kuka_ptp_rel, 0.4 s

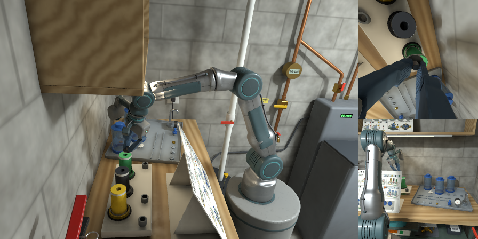R joints -38 20 82 -16 67 141, 544 319 200, 31 -7 -95, 94 -13 32, 13. Torso joints 61. Base. Camera 51 1014 720, 34 -84 -42, -91 -40 7

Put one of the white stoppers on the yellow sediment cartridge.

PTP_REL {A1 -10.18, A2 5.54, A3 -7.72, A4 -1.40, A5 4.29, A6 7.95}
GRIP(9.3)
